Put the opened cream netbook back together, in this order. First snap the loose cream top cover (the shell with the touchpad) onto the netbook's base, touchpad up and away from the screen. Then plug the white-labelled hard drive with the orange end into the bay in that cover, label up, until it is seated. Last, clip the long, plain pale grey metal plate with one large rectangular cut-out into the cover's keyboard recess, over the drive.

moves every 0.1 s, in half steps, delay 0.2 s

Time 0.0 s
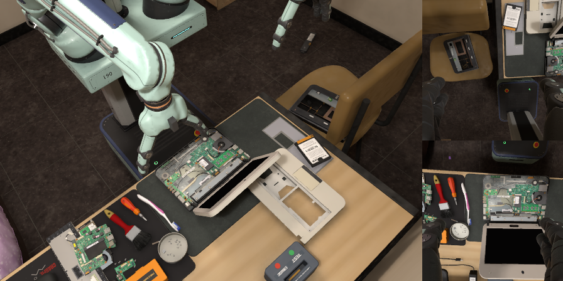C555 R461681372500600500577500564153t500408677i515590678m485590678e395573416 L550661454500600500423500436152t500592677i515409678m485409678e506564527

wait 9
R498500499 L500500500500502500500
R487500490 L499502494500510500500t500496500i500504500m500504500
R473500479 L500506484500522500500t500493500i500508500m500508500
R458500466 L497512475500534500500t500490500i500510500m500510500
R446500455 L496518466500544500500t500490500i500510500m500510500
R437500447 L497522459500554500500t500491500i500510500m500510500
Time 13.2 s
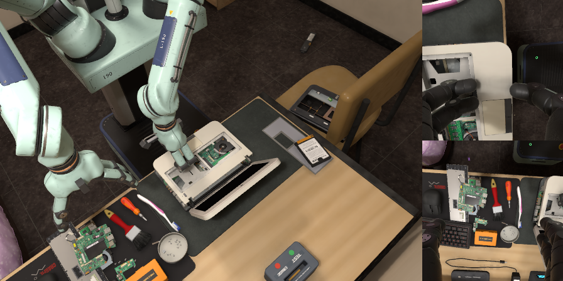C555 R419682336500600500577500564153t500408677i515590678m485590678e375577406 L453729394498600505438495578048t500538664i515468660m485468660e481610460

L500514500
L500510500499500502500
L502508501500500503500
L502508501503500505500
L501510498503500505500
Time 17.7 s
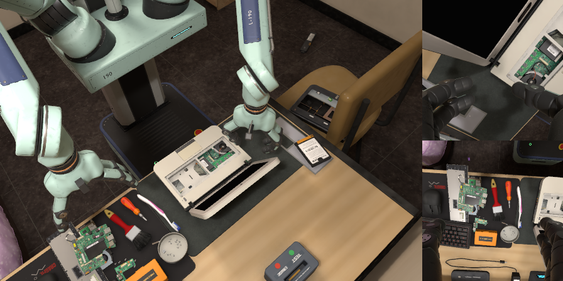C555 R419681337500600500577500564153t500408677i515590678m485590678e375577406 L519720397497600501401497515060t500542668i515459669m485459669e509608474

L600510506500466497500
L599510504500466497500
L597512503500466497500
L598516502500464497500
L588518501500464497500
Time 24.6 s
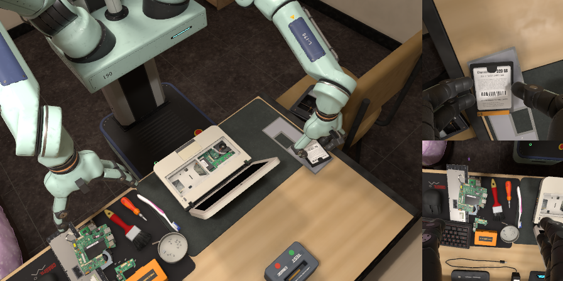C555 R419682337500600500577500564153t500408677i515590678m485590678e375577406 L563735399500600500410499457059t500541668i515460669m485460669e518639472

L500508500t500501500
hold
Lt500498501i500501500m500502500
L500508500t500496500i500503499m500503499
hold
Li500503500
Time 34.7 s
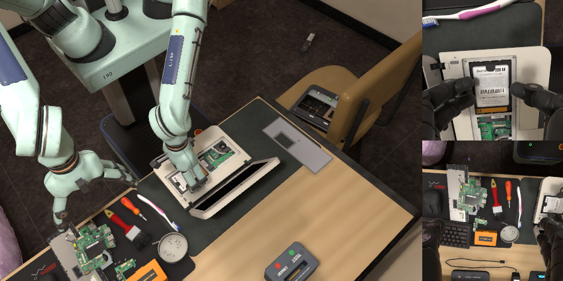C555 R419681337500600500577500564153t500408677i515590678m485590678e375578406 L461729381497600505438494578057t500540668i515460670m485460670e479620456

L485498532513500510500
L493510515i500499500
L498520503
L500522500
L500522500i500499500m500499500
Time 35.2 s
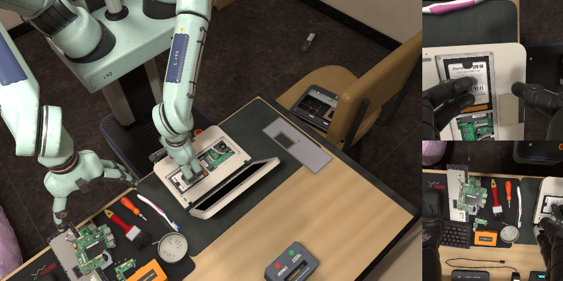C555 R419682337500600500577500564153t500408677i515590678m485590678e375578406 L458730387491599512439485577059t500542668i515460669m485460669e481621456

L499528502
L498530503i500496502m500496502
Lt500501500i500494503m500494503
L495526506i500493504m500493504
Li500492505m500492505
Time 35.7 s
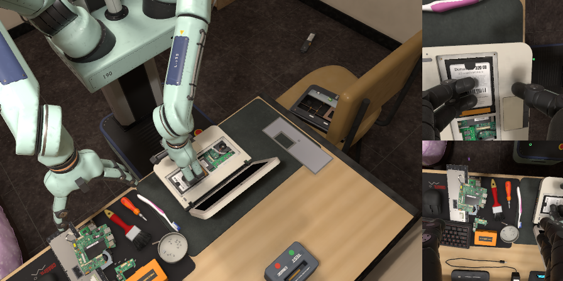C555 R419681337500600500577500564153t500408677i515590678m485590678e375577406 L459731386492599510438487577056t500542668i515464666m485464666e481621456

Lt500498499i500491505m500491505
L495520506i500490506m500490506
L495510506t500499499i500489505m500489505
L496494505i500488505m500488505
L499478502i500489504m500489504
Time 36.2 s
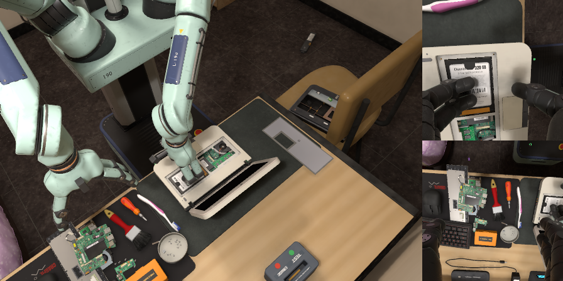C555 R419681337500600500577500564153t500408677i515590678m485590678e375578406 L458731387492599510438487577057t500541667i515462669m485462669e480620456

L509472502503496502500t500496495i500502495m500502495
L521478509502488501500t500494492i500508493m500508493
L540488514500476500500t500496493i500509493m500509493e536480519
R500500500 L559490519498468499500t500499497i500506493m500506493e548474526
L574490526497462498500t500501500i500505494m500505494e554466532
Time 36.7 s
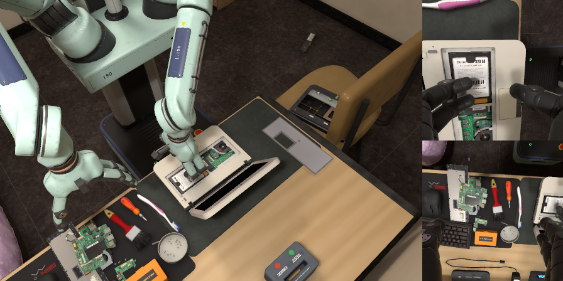C555 R419681337500600500577500564153t500408677i515590678m485590678e375578406 L462726388490599511431486571052t500536660i515462666m485462666e484616458

L586490530497456498500
L593492531498456496500t500500499m500502499
L596494530500456497500t500498499i500501500
L593496531500458497500t500499502i500501500m500501500
R502500501 L598496532498458496500t500496501i500505499m500505499
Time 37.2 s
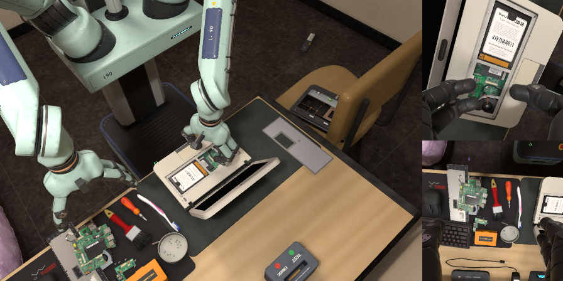C555 R419681336500600500577500564153t500408677i515590678m485590678e375577406 L485723396490599504409489539047t500536659i515467660m485467660e498607468

R502500501 L596498533498458496500t500498499i500500501m500499500
L596500530501460496500t500497497i500502499m500502499
L596504530501460496500t500501499i500498501m500498501e537498527
L596504530501458496500t500501500
L595506532501458496500
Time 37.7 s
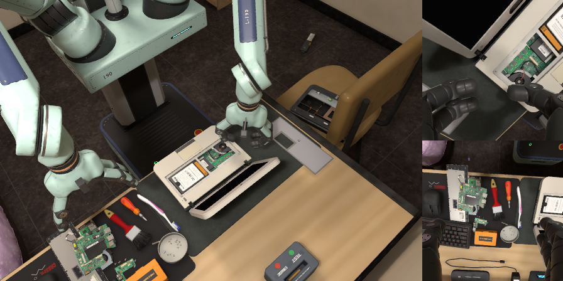C555 R419681337500600500577500564153t500408677i515590678m485590678e375577406 L511723404493600500400493501041t500533658i515469659m485469659e508604477

L593508531499458494500i500499500m500499500
L593512528499456494500
L592514529502454494500
L583516528504454495500
L572518522502456497500
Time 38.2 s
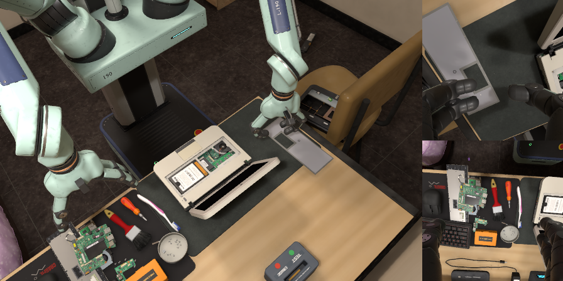C555 R419681337500600500577500564153t500408677i515590678m485590678e375577406 L537726412497600499408497461044t500534659i515468660m485467660e516605482

L555516518501464496500
L536512513501476496500
L518506507500486497500
hold
hold
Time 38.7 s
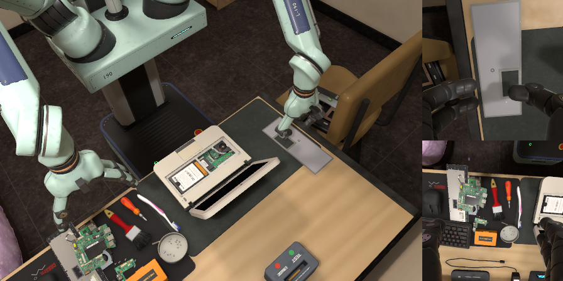C555 R419681337500600500577500564153t500408677i515590678m485590678e375577406 L550730417500600500423500436044t500534659i515467660m485467660e518609482

hold
L500514500
L501528498
L500534500e509524495
L500532500e509524495
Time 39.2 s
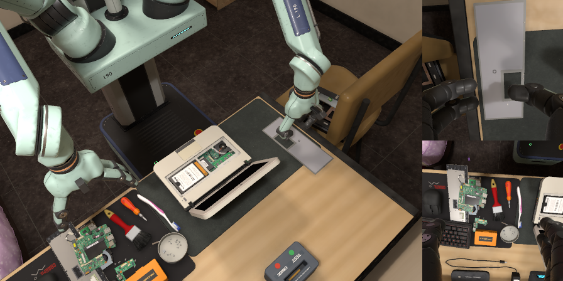C555 R419681337500600500577500564153t500408677i515590678m485590678e375577406 L550733417500600500423500436044t500534659i515467660m485467660e519611481

L500528500e507520495
L500526500500500500500
L500520500
L500512500
L499508502
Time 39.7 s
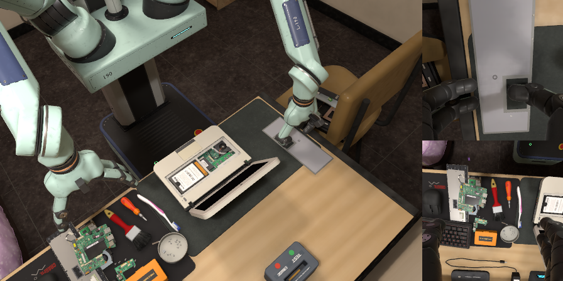C555 R419681337500600500577500564153t500408677i515590678m485590678e375577406 L550740417500600500423500436044t500534659i515468660m485468660e520616480

hold
Li500499501
Lt500495500i500503501m500503501
Lt500492500i500506501m500506501
Lt500489500i500510500m500510500
L497508500t500501500i500507500m500507500
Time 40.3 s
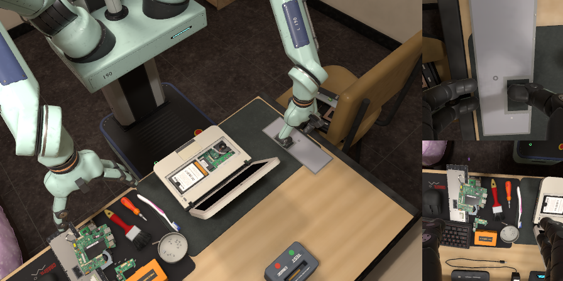C555 R419681337500600500577500564153t500408677i515590678m485590678e375577406 L551740417500600500423500436038t500531658i515470660m485470660e520616480

Lt500498498i500502499m500502499
Lt500494496i500505497m500505497
L496510499t500490495i500506497m500505497
Lm500506498
Lt500490497m500508498
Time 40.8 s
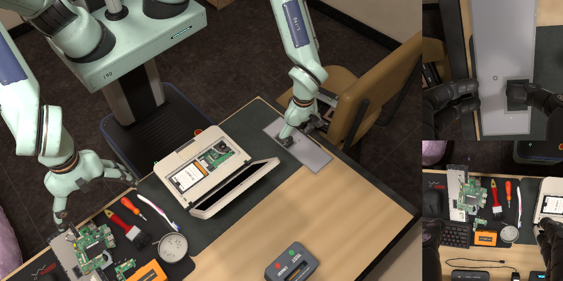C555 R419681337500600500577500564153t500408677i515590678m485590678e375577406 L551740417500600500423500436038t500531658i515470659m485470659e520616480

Li500508498
Lt500491497
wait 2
L497504500
L497500500
L497496500
L494494501
L494488501
L492482501
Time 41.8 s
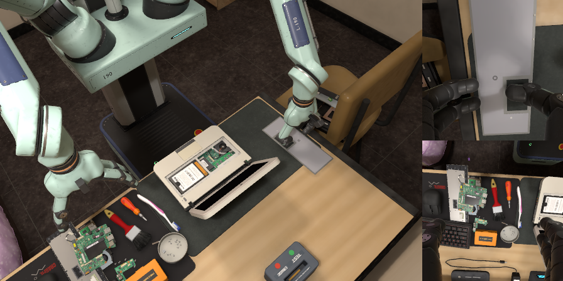C555 R419681337500600500577500564153t500408677i515590678m485590678e375578406 L550739417500600500423500436038t500531659i515471660m485470660e520615480

L489474501
L483470502
L480466502
L483466502
L490478503
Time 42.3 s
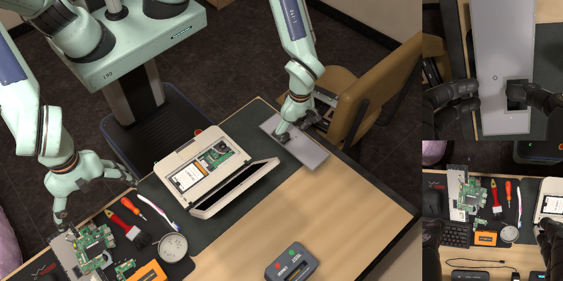C555 R419681337500600500577500564153t500408677i515590678m485590678e375577406 L546732417500600500423500436038t500531659i515471660m485470660e518608481

hold
hold
hold
L490492510500508500500
L479482524500518500500
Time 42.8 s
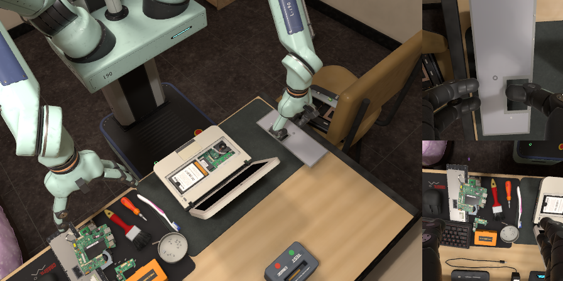C555 R419681337500600500577500564153t500408677i515590678m485590678e375577406 L545730417500600500423500436038t500531659i515471660m485471660e517606482

L465472534500528500500
L451468535500536500500
L435466530501544498500
L423468520501550498500
L415474504501554498500e478466511
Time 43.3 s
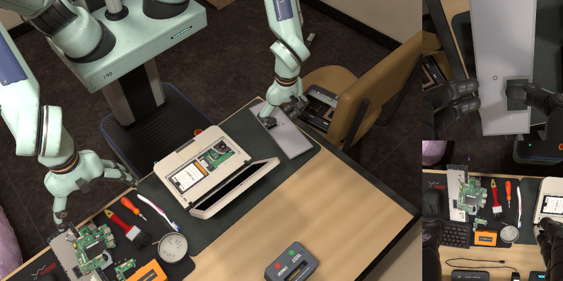C555 R419681337500600500577500564153t500408677i515590678m485590678e375578406 L534723425501600500408501460038t500531659i515471660m485471660e514594488

L415482491502554501500e480480499
L416488474502552501500e474492484
L415494463500550500500e473504473
L415502453500550500500
L423508446500548500500
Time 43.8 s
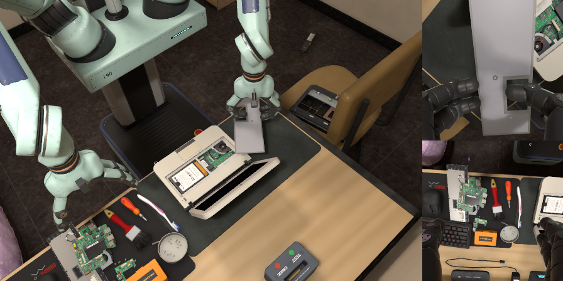C555 R419682337500600500577500564153t500408677i515590678m485590678e375577406 L511718421501600499400501509038t500531659i515471660m485471660e507589487

L429512438500546500500
L431516435500546500500
L436522429500548500500
L443524427498548499500
L455526431497544500500
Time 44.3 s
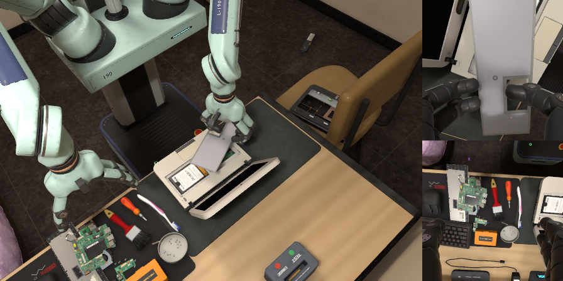C555 R419681337500600500577500564153t500408677i515590678m485590678e375577406 L492722404501600499415502552038t500531659i515471660m485471660e498598474

L463526437497538500500
L477524451497530500500
L485518465497522500500
L492508481498512499500
hold
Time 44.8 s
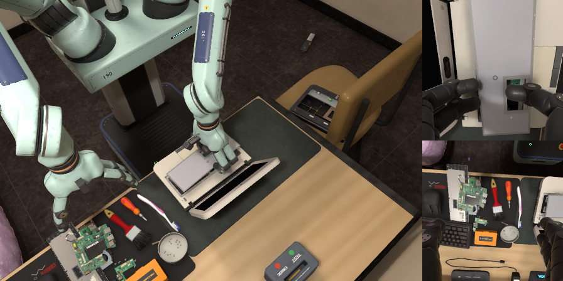C555 R419681336500600500577500564153t500408677i515590678m485590678e375577406 L483728389501600498436502577038t500531659i515471660m485471660e493610464

hold
L502500501499500502500
hold
hold
L500510500
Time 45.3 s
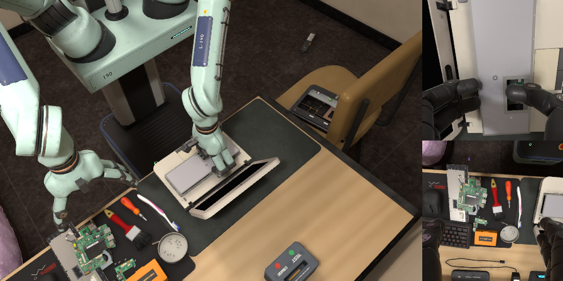C555 R419681337500600500577500564153t500408677i515590678m485590678e375577406 L483729388501600498437503578038t500531659i515471660m485471660e493611464

L502518501
L502518501
L500512500
L500508500
hold
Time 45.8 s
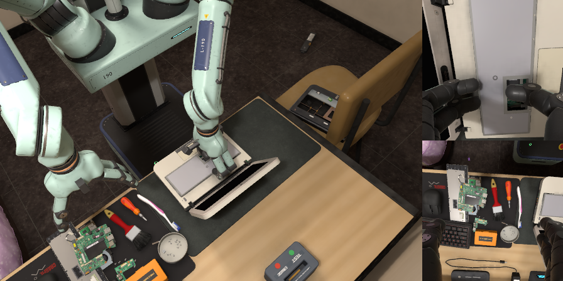C555 R419681337500600500577500564153t500408677i515590678m485590678e375577406 L483732388501600498437502578038t500531659i515471660m485471660e493613463

R500500500 L500502500
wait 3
Lt500495498i500504499m500504499
Lt500500499i500501500m500501500
Lt500501500i500499500m500499500
hold
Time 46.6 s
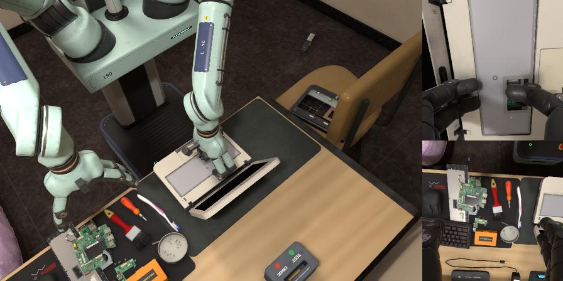C555 R419681337500600500577500564153t500408677i515590678m485590678e375577406 L483733388501600498437502578038t500531659i515471660m485470660e493613463

Lt500502500i500498500m500498500
Lt500504500i500496500m500496500
Lm500497500
hold
hold
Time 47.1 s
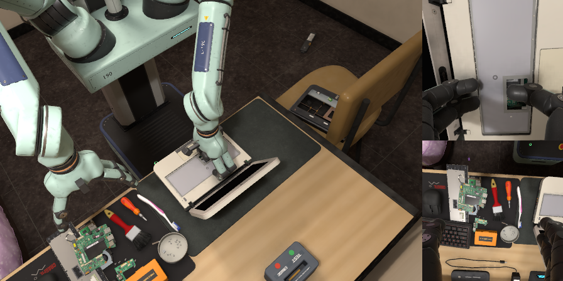C555 R419681337500600500577500564153t500408677i515590678m485590678e375577406 L483733388501600498437503578043t500534659i515468660m485468660e493613463

hold
L502500501500502500500
hold
L500498500500500500500
L500494500
L500488500t500504505i500496505m500495505e506496505
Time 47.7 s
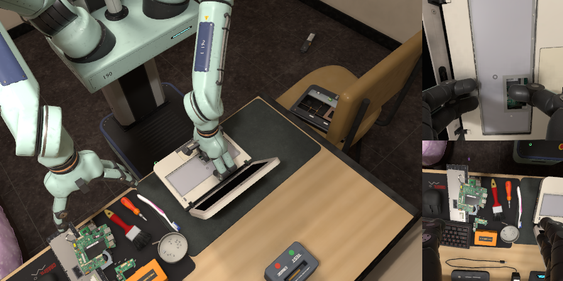C555 R419681337500600500577500564153t500408677i515590678m485590678e375577406 L483733388501600498438503578046t500535659i515466660m485467660e493613463

L499484502t500505507i500494508m500494508
L492484504503500502500i500494507m500494507
L473486509508500506500i500497504m500497504
L460490512511500509500t500501501
L456492514514500508500
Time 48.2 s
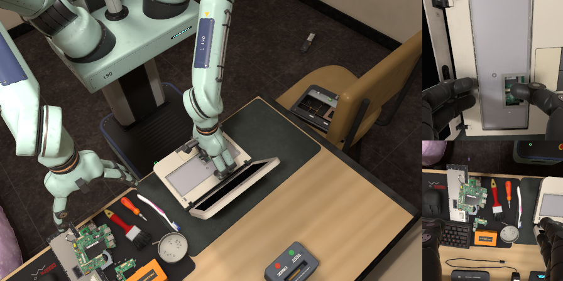C555 R419681337500600500577500564153t500408677i515590678m485590678e375578406 L482729389500600499438501578058t500540665i515460668m485460668e493612463

L456492514515502510500
L456492514514502511500
L467500509509500507500
L483512505
L497520500502500501500
